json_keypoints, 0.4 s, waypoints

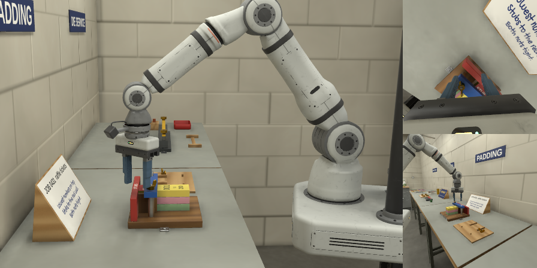R 576 182 121, 1 0 -100, 92 -39 1, 54. Base. Camera 187 1342 502, 18 -96 -20, -98 -19 1
{"arm": {"points": [574.6, 182.1, 241.0, 541.6, 196.6, 120.7, 609.4, 168.0, 121.2]}, "base": [0.0, 0.0, 0.000]}

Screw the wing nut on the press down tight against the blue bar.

{"arm": {"points": [553.4, 172.4, 235.0, 527.1, 184.4, 114.8, 581.9, 161.1, 115.2]}, "base": [0.2, 0.0, 0.000]}
